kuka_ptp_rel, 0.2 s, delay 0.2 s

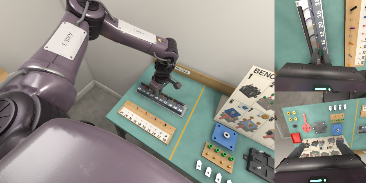R joints -25 140 23 98 -70 42 127, 483 -353 322, 0 0 -100, 0 100 0, 110. L joints 99 32 -123 90 -62 7 -136, 512 182 55, 0 0 -100, -97 24 0, 17. Torso joints 820. Base. Head 35 54. Camera 117 41 641, 47 33 -81, 57 -82 0

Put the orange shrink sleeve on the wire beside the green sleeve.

L: PTP_REL {A1 2.18, A2 0.81, A3 0.85, A4 1.59, A5 -1.94, A6 1.05, A7 0.47}
